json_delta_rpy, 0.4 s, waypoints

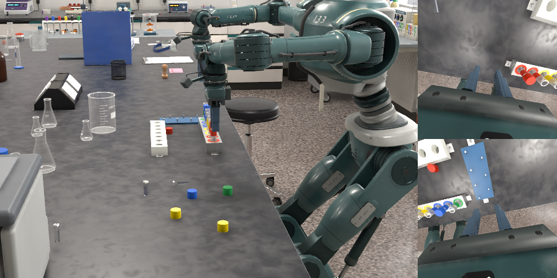R 399 -462 162, -1 0 -100, 0 -100 0, 33. L 404 23 117, -1 -1 -100, -1 -100 1, 33. Base. Camera 600 1770 613, -10 -95 -29, -99 10 0

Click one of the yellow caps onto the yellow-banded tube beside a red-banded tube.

{"left": {"position": {"x": 9.7, "y": 148.3, "z": -16.8}, "rotation": {"roll": 0.2, "pitch": 0.1, "yaw": 0.0}}, "base": {"forward": -0.1, "left": 0.2, "turn_left": 0.0}}
